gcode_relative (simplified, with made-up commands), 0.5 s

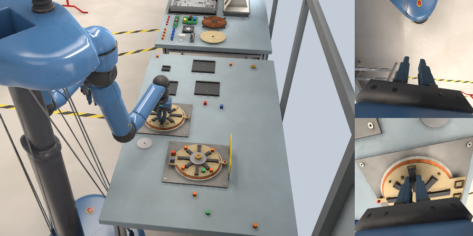R 463 -102 911, 0 0 -100, -63 78 0, 14. L 310 281 891, 0 0 -100, -52 86 0, 25. Base. Camera -521 -1199 2174, 54 54 -65, 71 -71 0

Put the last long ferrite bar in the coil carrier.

T1 G91 G1 X0.7 Y0.4 Z-8.2 A0.0 B0.0 C0.0 S0.0
